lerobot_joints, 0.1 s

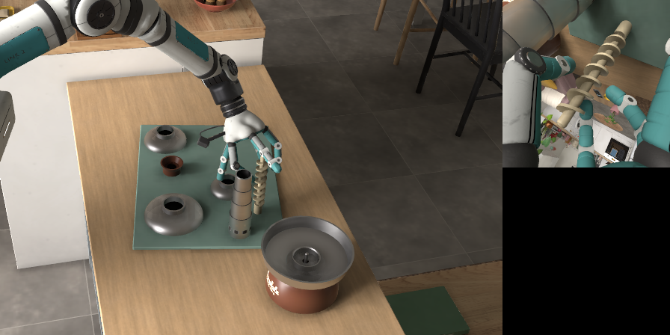R joints -36 67 68 -51 53 28, 697 276 917, 43 -45 -78, 73 69 0, 49, tips 0 -33 146, 113 -37 129, 20 26 147, -19 26 147, -110 -36 132. Torso joints 802. Base. Camera 564 -1076 2039, 6 77 -63, 100 -3 6
{"j1.pos": -36.3, "j2.pos": 66.9, "j3.pos": 67.7, "j4.pos": -50.9, "j5.pos": 52.8, "j6.pos": 27.7, "grip.pos": 31, "thumb_x.pos": 0.0, "thumb_y.pos": -32.8, "thumb_z.pos": 146.2, "index_x.pos": 112.6, "index_y.pos": -36.7, "index_z.pos": 129.1, "middle_x.pos": 19.5, "middle_y.pos": 26.4, "middle_z.pos": 146.7, "ring_x.pos": -19.2, "ring_y.pos": 26.3, "ring_z.pos": 146.7, "little_x.pos": -110.3, "little_y.pos": -35.8, "little_z.pos": 131.5, "t1.pos": 802.0, "forward.pos": 0.0, "left.pos": 0.0, "turn_left.pos": 0.0}

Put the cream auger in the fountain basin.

{"j1.pos": -36.3, "j2.pos": 66.8, "j3.pos": 67.8, "j4.pos": -51.0, "j5.pos": 52.7, "j6.pos": 27.8, "grip.pos": 29, "thumb_x.pos": 0.0, "thumb_y.pos": -29.8, "thumb_z.pos": 146.2, "index_x.pos": 113.0, "index_y.pos": -36.9, "index_z.pos": 129.7, "middle_x.pos": 17.6, "middle_y.pos": 23.4, "middle_z.pos": 146.7, "ring_x.pos": -17.2, "ring_y.pos": 23.3, "ring_z.pos": 146.7, "little_x.pos": -113.5, "little_y.pos": -36.8, "little_z.pos": 128.2, "t1.pos": 802.0, "forward.pos": 0.0, "left.pos": 0.0, "turn_left.pos": 0.0}
